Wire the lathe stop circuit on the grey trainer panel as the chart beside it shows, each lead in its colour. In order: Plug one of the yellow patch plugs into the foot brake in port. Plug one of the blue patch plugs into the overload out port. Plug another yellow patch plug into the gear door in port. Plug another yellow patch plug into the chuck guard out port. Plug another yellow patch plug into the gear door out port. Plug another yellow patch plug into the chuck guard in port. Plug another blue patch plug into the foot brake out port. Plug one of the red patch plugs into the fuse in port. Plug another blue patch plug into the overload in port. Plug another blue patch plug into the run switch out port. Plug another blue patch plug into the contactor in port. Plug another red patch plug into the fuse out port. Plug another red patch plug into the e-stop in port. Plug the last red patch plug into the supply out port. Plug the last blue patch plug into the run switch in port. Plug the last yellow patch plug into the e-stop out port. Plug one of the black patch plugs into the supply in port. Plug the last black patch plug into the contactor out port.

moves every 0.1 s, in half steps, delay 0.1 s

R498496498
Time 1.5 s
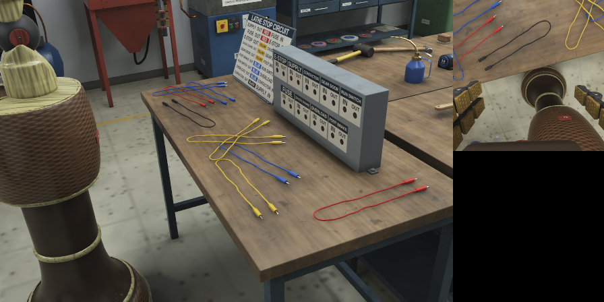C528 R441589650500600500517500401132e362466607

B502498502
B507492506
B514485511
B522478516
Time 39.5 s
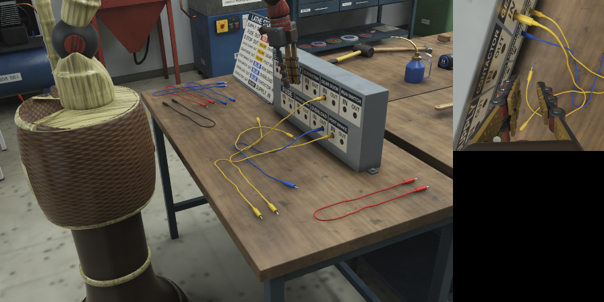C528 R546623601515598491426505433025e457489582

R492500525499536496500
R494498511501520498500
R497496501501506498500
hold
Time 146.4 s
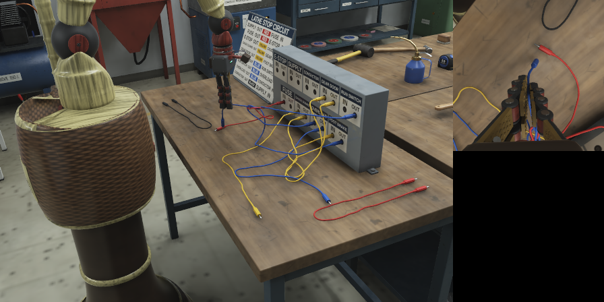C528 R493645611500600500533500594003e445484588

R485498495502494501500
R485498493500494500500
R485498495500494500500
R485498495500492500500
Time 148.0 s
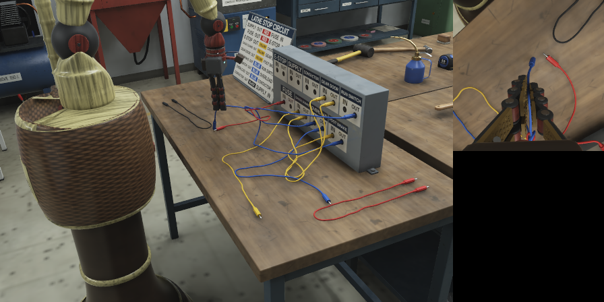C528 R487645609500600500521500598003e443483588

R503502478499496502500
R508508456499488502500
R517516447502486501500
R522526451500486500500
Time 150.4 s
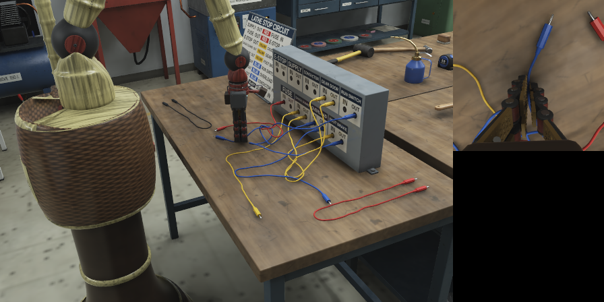C528 R504671597499600500508500600002e467504585

hold
hold
hold
hold
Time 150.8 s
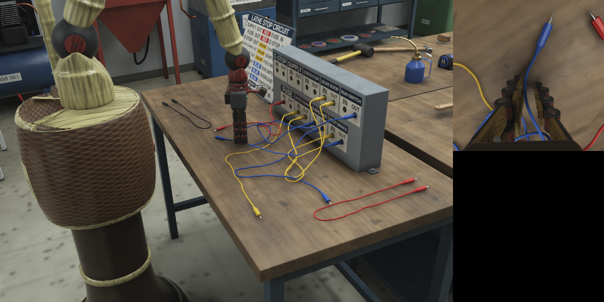C528 R504671597499600500508500600021e467504585

hold
hold
R494476498
R492450499
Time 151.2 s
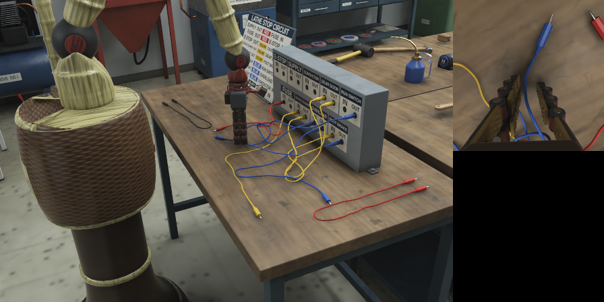C528 R504670597499600500508500600026e467504585

R492420499
R496402499501502498500
R513396500501514496500
R529404501499528496500
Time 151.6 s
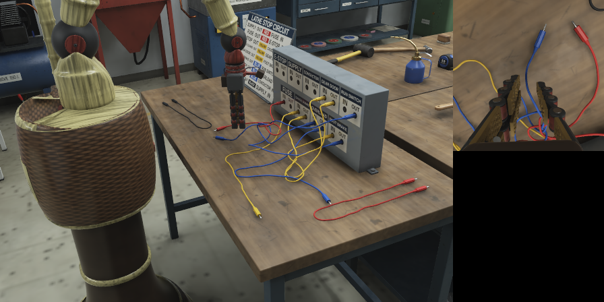C528 R503653597501600500510500599026e457492583

R542424505498546493500
R546444507497556491500
R538460506497548491500
R528470503496536492500
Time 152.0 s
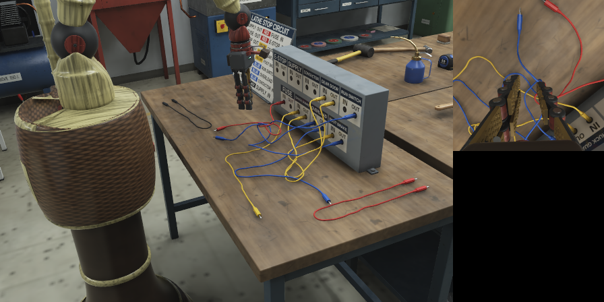C528 R512638598507600497543499590026e449484581

R513482500497520497500
hold
hold
hold
R505498485500514500500
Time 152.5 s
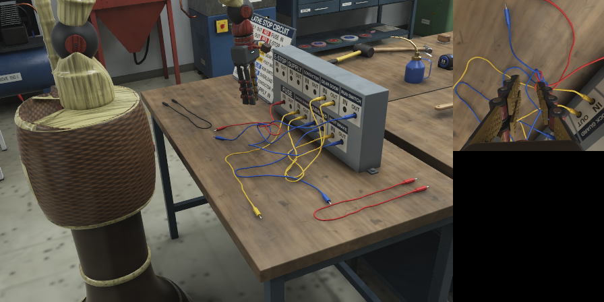C528 R515635598508599495554500584026e447483582

R512496470502532501500
R519496456502550501500
R526494445502564501500
R529494438502570501500
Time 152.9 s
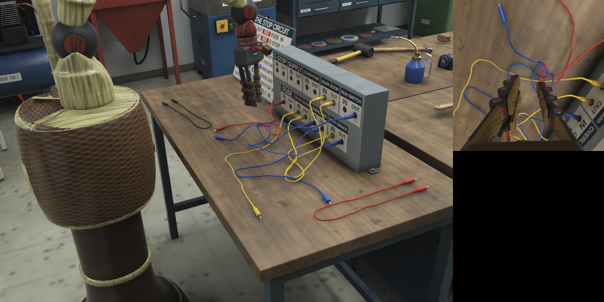C528 R517635593507600494571500570026e449484579

R531494437502572501500
R529496436502572501500
R529494436500572500500
R529494438500574500500
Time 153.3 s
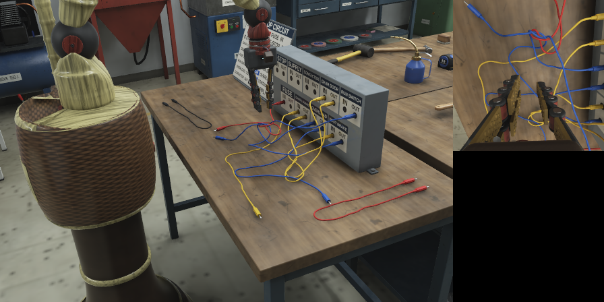C528 R524635579502600493597499523026e454486573

R529494438502574501500
R529494438502572501500
R529496438501572498500
R530494440501572498500
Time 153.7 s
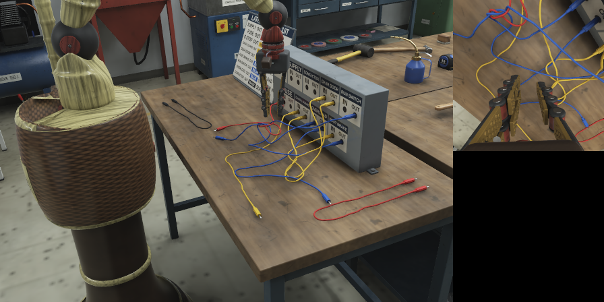C528 R531634566498600495595501467026e459489566

R528494440501574498500
R528494440501574498500
R528496440501572498500
R530494440501572498500
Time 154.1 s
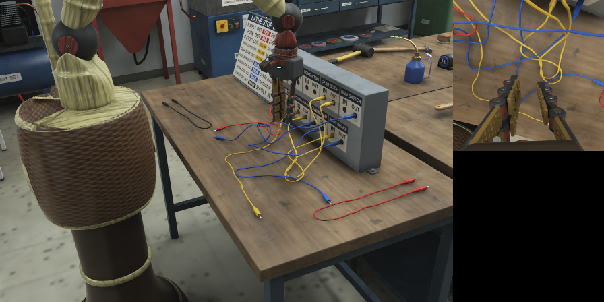C528 R538634552496600498563500422026e463492558

R530494440501574498500
R528492440499574497500
R527494442499572497500
R527494442499572497500
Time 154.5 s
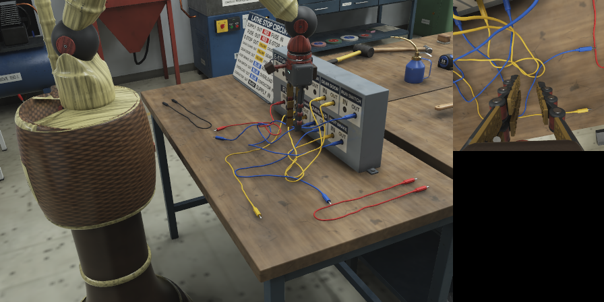C528 R545633538496600500511501401026e467496551

R530494440499574497500
R530494440499574497500
R528494440499572497500
R528492440499572497500
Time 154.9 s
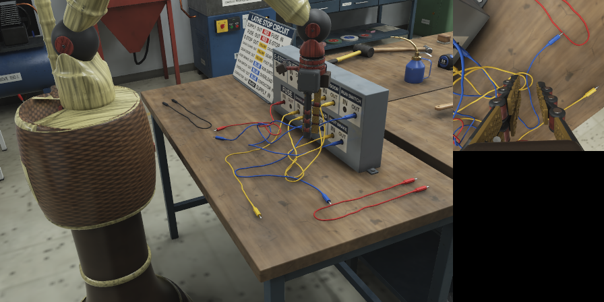C528 R552633525498600501457500410026e471500544

R528492440499572497500
R527494442498572499500
R526494445498568499500
R521494456498554499500
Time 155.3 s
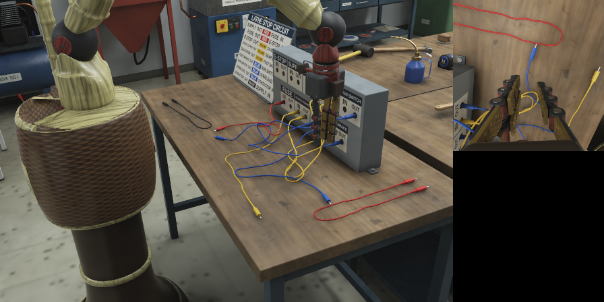C528 R559632512499600501416500446026e474505537

R512494468499540497500
R505494485499522497500
R499496497498506499500
hold
